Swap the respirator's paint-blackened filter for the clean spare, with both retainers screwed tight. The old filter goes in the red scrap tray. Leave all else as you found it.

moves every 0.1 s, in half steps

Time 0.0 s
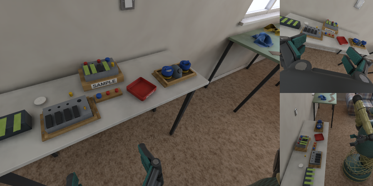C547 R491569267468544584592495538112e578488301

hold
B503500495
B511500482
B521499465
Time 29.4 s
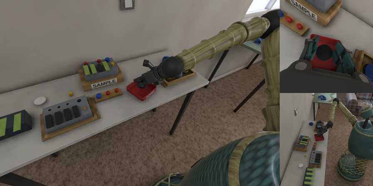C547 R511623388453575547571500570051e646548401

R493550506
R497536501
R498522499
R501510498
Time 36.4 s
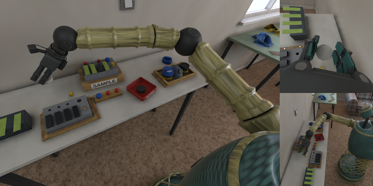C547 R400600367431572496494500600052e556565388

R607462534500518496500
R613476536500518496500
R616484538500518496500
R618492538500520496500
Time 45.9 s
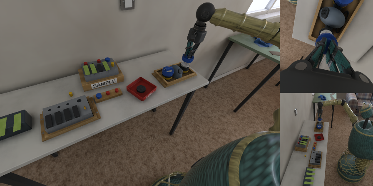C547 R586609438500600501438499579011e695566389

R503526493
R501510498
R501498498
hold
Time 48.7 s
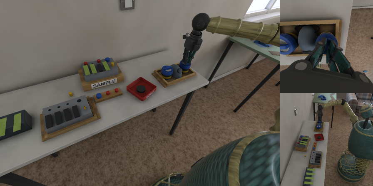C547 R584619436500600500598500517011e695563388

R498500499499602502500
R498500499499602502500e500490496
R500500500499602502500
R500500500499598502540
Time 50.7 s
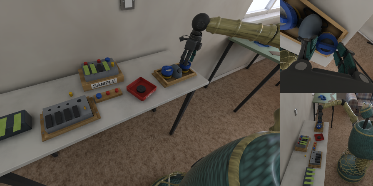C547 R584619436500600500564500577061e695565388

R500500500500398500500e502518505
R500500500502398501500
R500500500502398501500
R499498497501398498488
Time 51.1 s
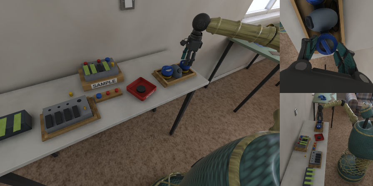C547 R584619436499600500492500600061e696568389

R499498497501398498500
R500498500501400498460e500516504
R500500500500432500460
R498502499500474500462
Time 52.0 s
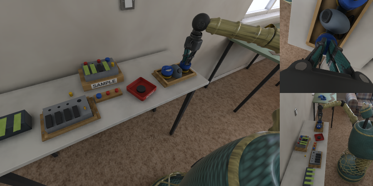C547 R584619436500600500448500586011e695570390

R498498499500600500500
R498498499500602500500
R498498499499604502500
R498500499499602502500e501494498
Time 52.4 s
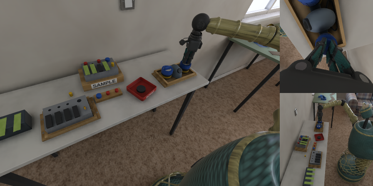C547 R584619436500600500513500599011e695567389

R498498499499602502500
R498498499499602502500
R499498497499602502500
R499498497499604502500
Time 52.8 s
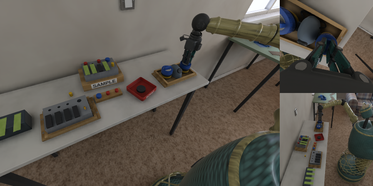C547 R584619436500600500584500554011e695564388

R498500499499604502500e500490496
R498500499499604502500
R498500499499602502500
R498500499499602502500e499492497
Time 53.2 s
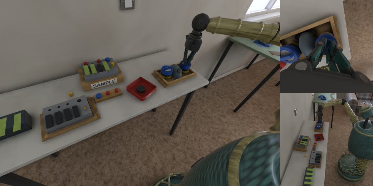C547 R584619436500600500598500478011e694561387

R496500499499602502500
R497500501499598502540
R497498501499564502540
R498498499499524502540
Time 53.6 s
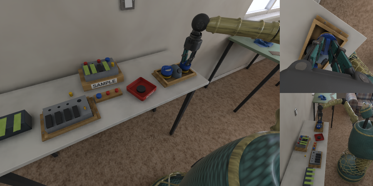C547 R584619436500600500564500423037e694559386

R499500497499504502524
hold
hold
R500498500500494500500
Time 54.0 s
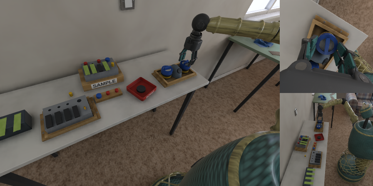C547 R584620436500600500563500422061e694559386

R500498500503460499500
R498500499503422499500
R498500499501402498500e502520507
R500500500500398500500
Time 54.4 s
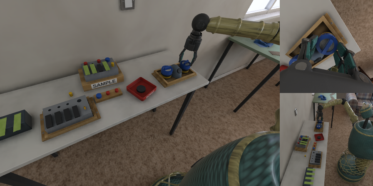C547 R584619436500600500592500462061e694561387

R500500500500398500500
R501498498501398498500
R499498497503398499500
R498500499500398500500
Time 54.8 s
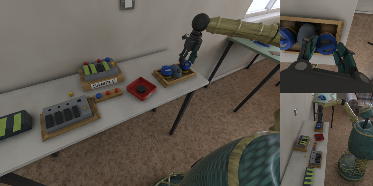C547 R584619436500600500593500538061e695564388

R500500500500398500500e502518507
R500500500501398498500
R501498498503398499500
R499498497500398500500
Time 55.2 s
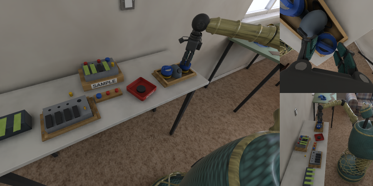C547 R584619436500600500539500592061e695567389

R498498499500398500500
R498500499501398498488e500514504
R500500500501398498500
R500500500500402500460
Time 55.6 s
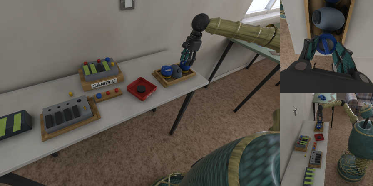C547 R584619436500600500463500593050e695569390

R500500500500434500460
R498500499502474501463
R498498499
R499498497500500500500
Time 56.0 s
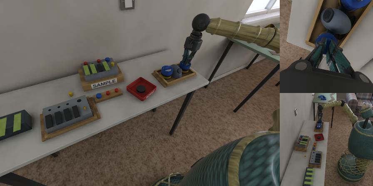C547 R584620436500600500437500578011e696570390

hold
R498498499
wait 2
R498498499500544500500
R498498499500588500500e501496498
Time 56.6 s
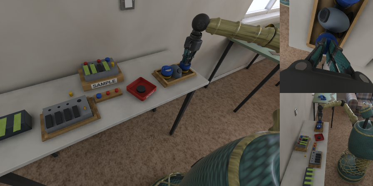C547 R584620436500600500456500590011e695569390

R498498499500602500500
R500500500499602502500
R500500500499602502500
R498498499499602502500
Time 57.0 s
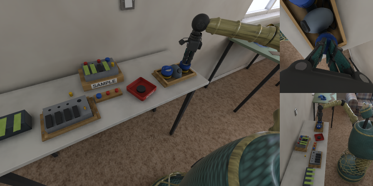C547 R584620436500600500532500595011e695567389

R498498499499602502500e501494498
R498498499499602502500
R498498499499602502500
R499498497499602502500
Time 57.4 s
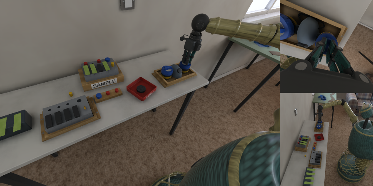C547 R584620436501600500589500545011e695565389

R499498497499604502500
R498500499499604502500
R498500499499602502500e501492496
R498500499499602502500
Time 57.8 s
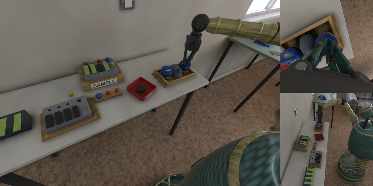C547 R584620436500600500595500469011e694562387

R500500500499604502500
R500500500499598502500
R500500500499568502500
R498498499499536502500e500502500
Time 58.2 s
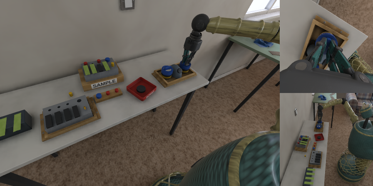C547 R584620436500600500561500421011e694558386

R498498499499522502500
R498498499499520502500
R498498499499520502500
R498498499499520502500
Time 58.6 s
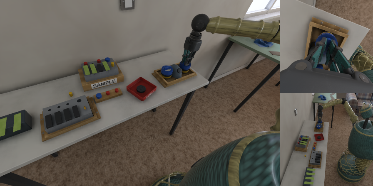C547 R584620435500600500550500414011e694558386

R500498500501520503500
R500500500502520501500
R501500503502516501500
R499500504502512501500
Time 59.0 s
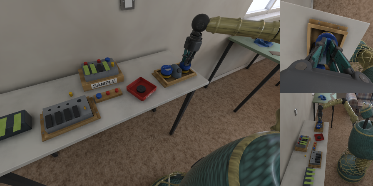C547 R584620435500600499540499408011e694558386

R500500500500500500500
hold
hold
R498500499
hold
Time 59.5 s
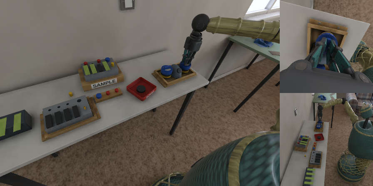C547 R584620435500600500541500409011e694558386

R498500499500500500518
hold
hold
hold
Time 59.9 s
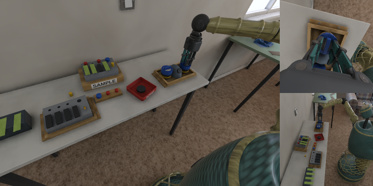C547 R584620435500600500541500409029e694558386

R498494499500498500500
R496476499500494500500
R493458495500484500504
R485460490500456500500
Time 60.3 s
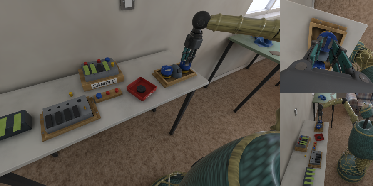C547 R583615435500600499546500411031e693556386

R475472488500430500507
R468484487500418500500
R467490485500414500504e479504515
R468492483502414501500e481508516
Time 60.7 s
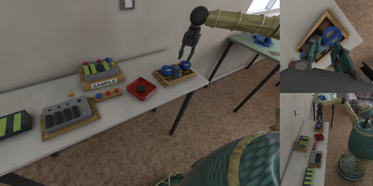C547 R577611432500600499588499452042e689555388

R467494485502414501504e481506514
R469496486500414500500e480504513
R469498486500414500504e479506515
R467498485500414500500e479506515
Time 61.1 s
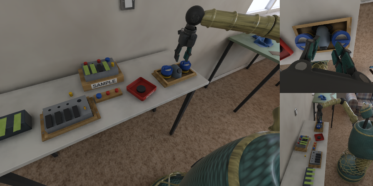C547 R571610429500600499600500507048e685556391

R468500483502414501504e477506515
R468500483502414501500e480508513
R469500486500414500504
R469502486500416500500
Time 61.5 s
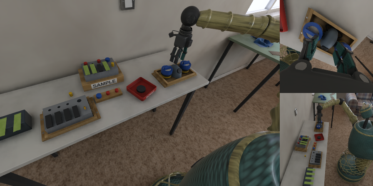C547 R564610426500600500575500567056e680558394

R467502485500414500504
R468502483500414500500
R467500485502414501503
R469500486502414501500e476514516
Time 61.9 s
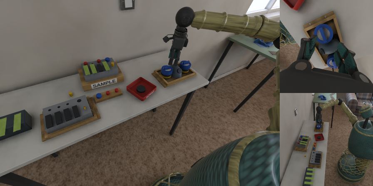C547 R556610422500600500510500599065e674558397

R469502486500418500500
R477502489500434500500
R482500491500454500500
R490498494500474500500
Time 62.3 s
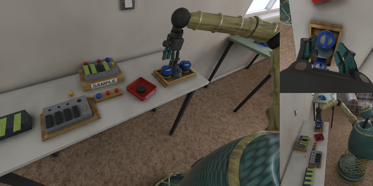C547 R551611420500600500461500592065e670560400

R496500499500492500503
hold
hold
hold
hold
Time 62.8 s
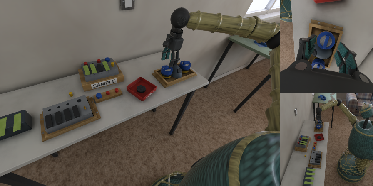C547 R551611420500600500457500590068e670560400

R501520498500500500472
R500538496500500500468
R500542496
R499534497
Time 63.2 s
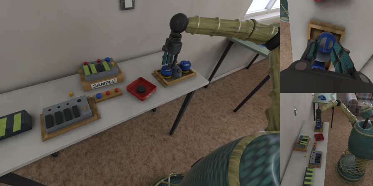C547 R551617419500600500457500590036e670562400

R501520498
R500506500
hold
R498498499500498500464
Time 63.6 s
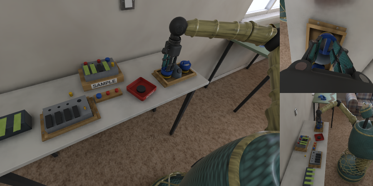C547 R551620419500600500457500590036e670563401

hold
hold
hold
hold
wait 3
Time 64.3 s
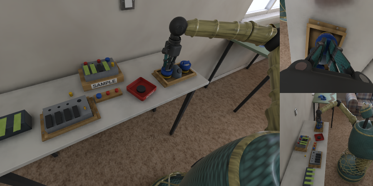C547 R551620419500600500457500590011e670563401

R500500500500510500500
R498500499500518500500
R498500499500520500500
R498500499500520500500e500502500
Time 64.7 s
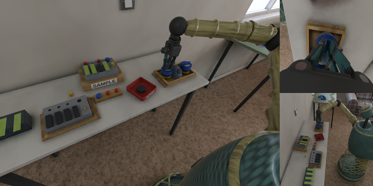C547 R551620419500600500466500594011e670563401

R501500498500520500500
R501500498500520500500
R499500497500520500500
R499500497500520500500
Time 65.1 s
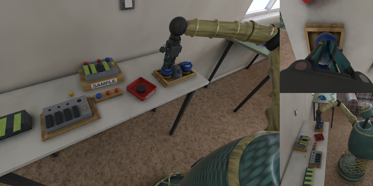C547 R551620419500600500477500597011e670562400

R500500500500496500500
R499500497
hold
hold
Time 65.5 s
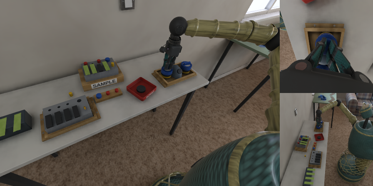C547 R551620419500600500477500597011e670562400

hold
R500498500500500500518
hold
hold
hold
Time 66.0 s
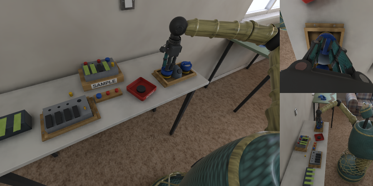C547 R551620419500600500477500597029e670563400

R499492497
R500472496502502501500
R505448487509510506521
R517430468520526514500
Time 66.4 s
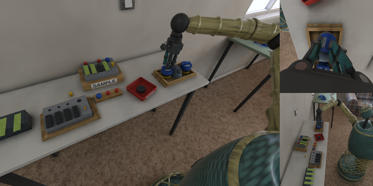C547 R551614418498600503481497598031e672560399

R529422449528542522540
R534422440532548528525e576482455
R533430440532550532523
R532442442528548537500
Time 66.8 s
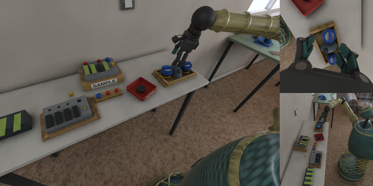C547 R557599408486596526512476596075e687555389

R528454445526544538512
R524478456520534532500
R514498469512522524500
R508504486504510512500
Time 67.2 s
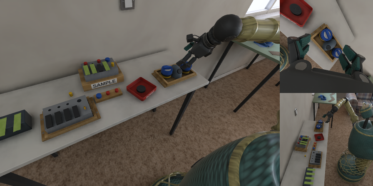C547 R563592397472582549548468581095e698557382

R501502496501504503500
hold
hold
hold
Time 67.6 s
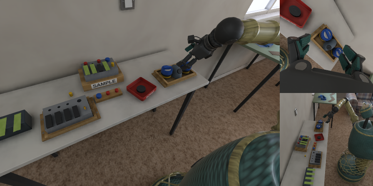C547 R564592396472582550550468580095e699557382

hold
hold
hold
hold
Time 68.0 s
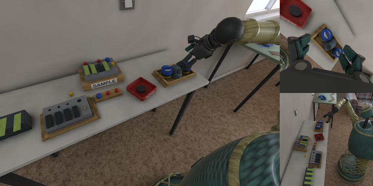C547 R564592396472582550550468580095e699557382

hold
hold
hold
hold
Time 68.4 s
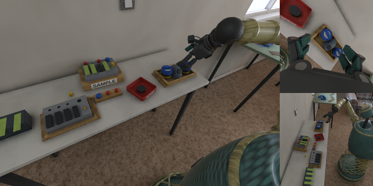C547 R564592396472582550550468580095e699557382

done
